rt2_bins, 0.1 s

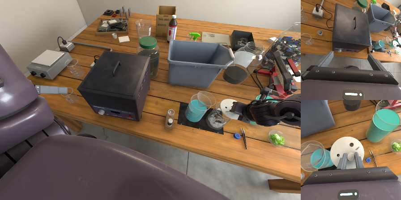R 574 -212 209, 58 1 -82, 1 -100 0, 24. L 206 437 418, 67 -11 -73, 15 -95 28, 110. Base. Camera 119 32 728, 51 26 -82, 44 -90 0

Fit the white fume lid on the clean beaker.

0 128 130 123 128 128 128 254 128 128 128 128 128 128 0 128 128 128
